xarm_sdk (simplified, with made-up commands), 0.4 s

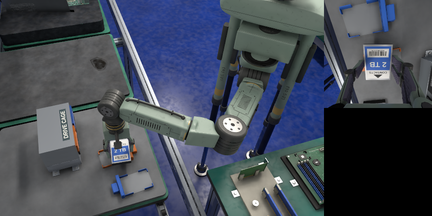R 665 -351 862, -1 0 -100, 58 -82 -1, 69. Base. Camera 1167 48 1783, -61 -28 -74, -43 90 1
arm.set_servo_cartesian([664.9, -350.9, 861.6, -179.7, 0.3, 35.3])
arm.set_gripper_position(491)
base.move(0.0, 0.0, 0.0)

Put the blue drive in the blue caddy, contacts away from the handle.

arm.set_servo_cartesian([705.2, -288.6, 864.9, -179.7, -0.3, -14.8])
arm.set_gripper_position(410)
base.move(-0.1, 0.0, 0.0)
